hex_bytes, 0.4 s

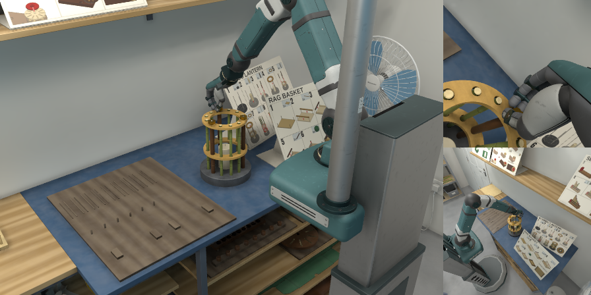R -27 671 1510, 6 100 7, -66 -2 75, 8, tips 21 41 120, 21 63 123, 4 65 125. Base. Camera 1764, -1 48 88, 100 2 0

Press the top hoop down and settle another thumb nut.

8008008007F67F87F9FFF7FE80A8197FF7697D18087BA80D804800800
